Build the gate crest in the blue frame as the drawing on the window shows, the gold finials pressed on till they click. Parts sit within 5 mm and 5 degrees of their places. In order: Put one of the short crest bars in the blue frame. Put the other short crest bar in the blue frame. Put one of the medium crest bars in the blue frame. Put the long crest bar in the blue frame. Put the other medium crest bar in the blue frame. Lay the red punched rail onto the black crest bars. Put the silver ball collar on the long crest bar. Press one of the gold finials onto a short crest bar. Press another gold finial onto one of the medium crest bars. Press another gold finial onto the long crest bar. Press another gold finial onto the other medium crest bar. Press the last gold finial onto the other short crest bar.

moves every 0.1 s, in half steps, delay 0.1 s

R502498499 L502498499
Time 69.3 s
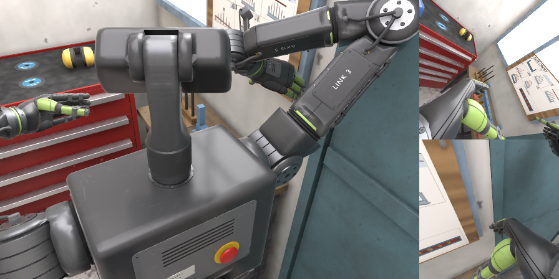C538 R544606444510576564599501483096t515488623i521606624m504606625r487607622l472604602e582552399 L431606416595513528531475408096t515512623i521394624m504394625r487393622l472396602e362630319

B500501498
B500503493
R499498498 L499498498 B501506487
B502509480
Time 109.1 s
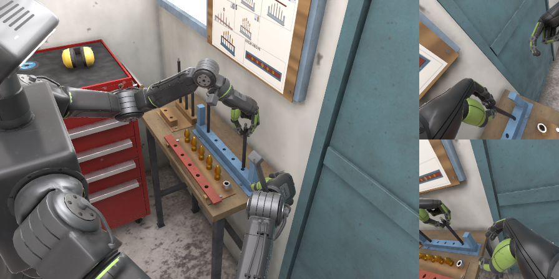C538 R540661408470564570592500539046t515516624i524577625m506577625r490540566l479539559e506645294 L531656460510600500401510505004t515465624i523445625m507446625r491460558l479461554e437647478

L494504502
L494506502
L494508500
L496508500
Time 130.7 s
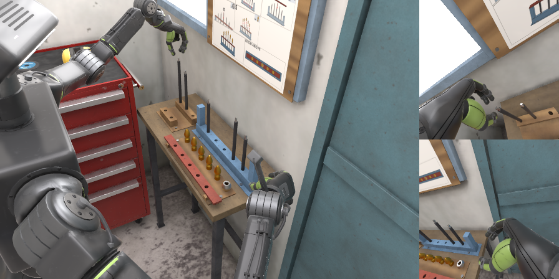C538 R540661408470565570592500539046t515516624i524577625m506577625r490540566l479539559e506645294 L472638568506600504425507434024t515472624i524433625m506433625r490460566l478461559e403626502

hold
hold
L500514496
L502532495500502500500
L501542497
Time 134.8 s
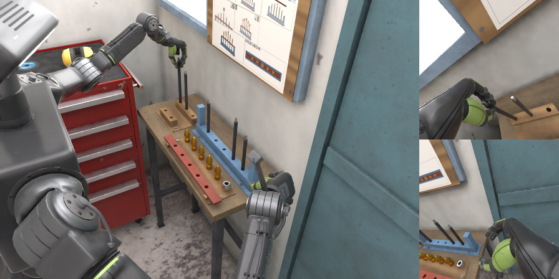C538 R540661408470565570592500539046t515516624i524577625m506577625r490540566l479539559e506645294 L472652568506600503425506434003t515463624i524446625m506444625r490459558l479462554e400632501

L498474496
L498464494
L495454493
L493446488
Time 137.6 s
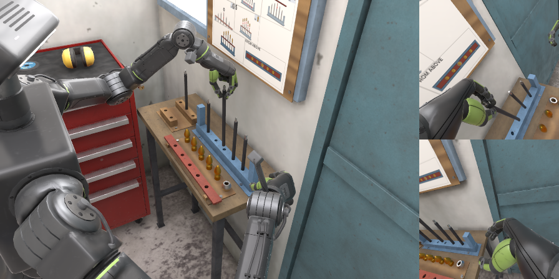C538 R540661408470564570592500539046t515516624i524577625m506577625r490540566l479539559e506645294 L516639485509600500400509498003t515463624i524446625m506444625r490459558l479462554e426638490

L504508500
L500502500
hold
L497498499
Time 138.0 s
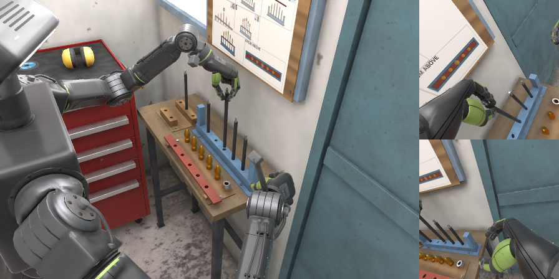C538 R540661408470564570592500539046t515516624i524577625m506577625r490540566l479539559e506645293 L517640486509600500400509498003t515463624i524446625m506444625r490459558l479462554e427639490

hold
hold
hold
hold
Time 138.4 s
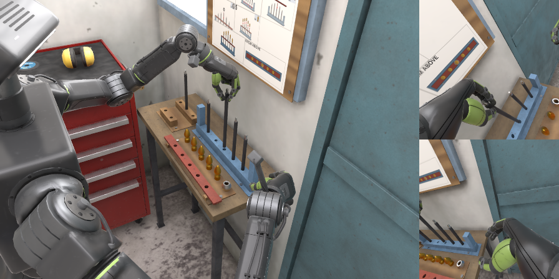C538 R540661408470564570592500539046t515516624i524577625m506577625r490540566l479539559e506645293 L517641485509600500400509498003t515463624i524446625m506444625r490459558l479462554e426639490

hold
hold
hold
L496496502
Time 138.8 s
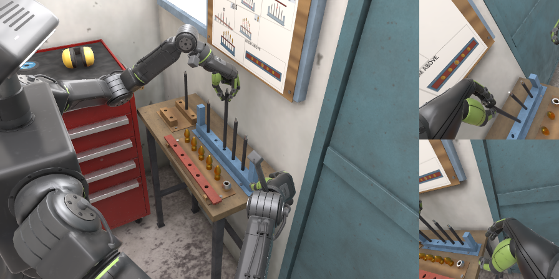C538 R540661408470564570592500539046t515516624i524577625m506577625r490540566l479539559e506645294 L517641485509600500400509498003t515463624i524446625m506444625r490459558l479462554e426639490

hold
hold
hold
L497498499
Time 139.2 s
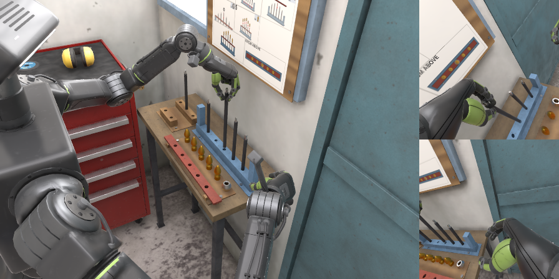C538 R540661408470564570592500539046t515516624i524577625m506577625r490540566l479539559e506645294 L516640486509600500400509498003t515463624i524446625m506444625r490459558l479462554e426639490

L497500497
L497504497
L497504499
L497506499
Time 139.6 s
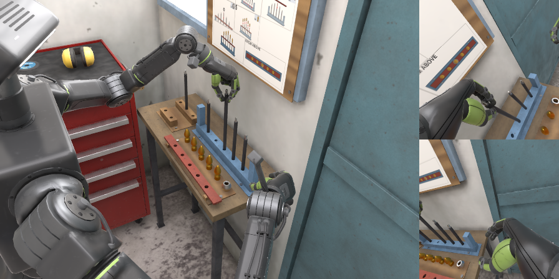C538 R540661408470564570592500539046t515516624i524577625m506577625r490540566l479539559e506645294 L516642485509600500400509498003t515463624i524446625m506444625r490459558l479462554e426640490

L497508499
L497508499
L497506499
L497504499
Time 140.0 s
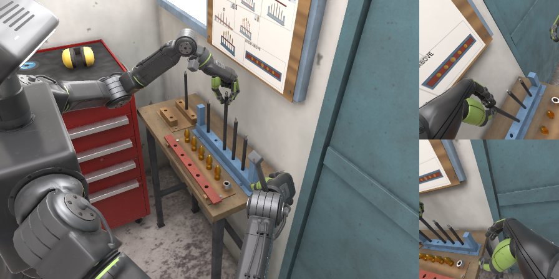C538 R540661408470564570592500539046t515516624i524577625m506577625r490540566l479539559e506645294 L516644485509600500400509498003t515463624i524446625m506444625r490459558l479462554e425641490

L497502499
hold
hold
hold
L499506503
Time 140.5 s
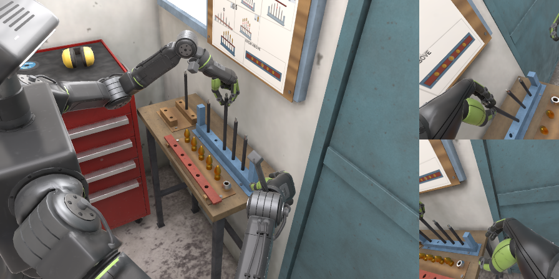C538 R540661408470564570592500539046t515516624i524577625m506577625r490540566l479539559e506645294 L516645485509600500400509498003t515463624i524446625m506444625r490459558l479462554e425642490

L502516504
L501522502
L499520498
L497520499
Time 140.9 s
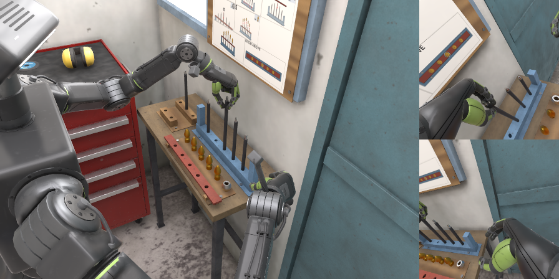C538 R540661408470564570592500539046t515516624i524577625m506577625r490540566l479539559e506645294 L517650486509600500400509498003t515463624i524446625m506444625r490459558l479462554e424644489

L496518500
L496510500
hold
hold
